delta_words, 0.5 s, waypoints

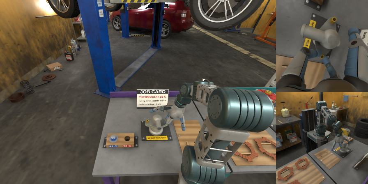R 176 595 488, -25 96 12, 42 -1 91, 8, tips 0 -14 156, 108 0 150, 0 13 156, -109 0 150. Base. Camera 1558, 0 61 79, 100 0 0

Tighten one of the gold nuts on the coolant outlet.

R near 2 tipaway 3 cw 34 tipleft 5 open 9t500495500i504500497m500504500r496500497 B500500500
